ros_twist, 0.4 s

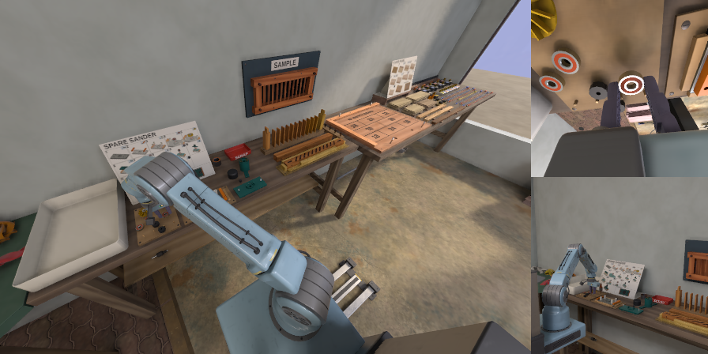R 619 292 37, 0 1 -100, 1 -100 -1, 28. Base. Camera 9 141 687, 61 -38 -70, -53 -85 0

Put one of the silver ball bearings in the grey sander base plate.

twist: {linear: {x: -0.009, y: -0.181, z: 0.066}, angular: {x: 0.00, y: 0.00, z: 0.00}}
gripper: {position: 0.000}
cmd_vel: {linear: {x: 0.000, y: 0.000}, angular: {z: 0.000}}
